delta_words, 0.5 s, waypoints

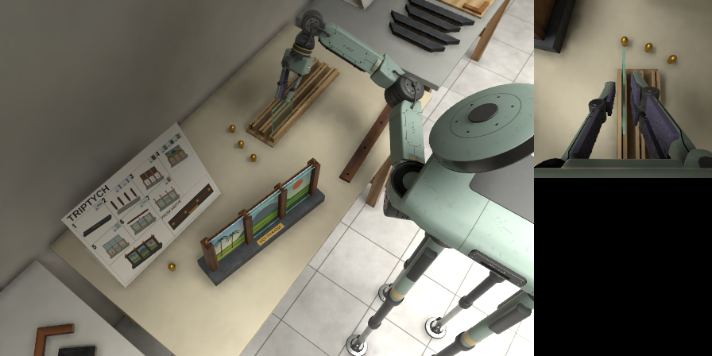R 56 1170 1046, -33 84 -43, -80 0 60, 20. Base. Camera 1360, 0 85 53, 100 0 0

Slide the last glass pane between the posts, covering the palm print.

R down 14 tipaway 0 close 20 B500500500
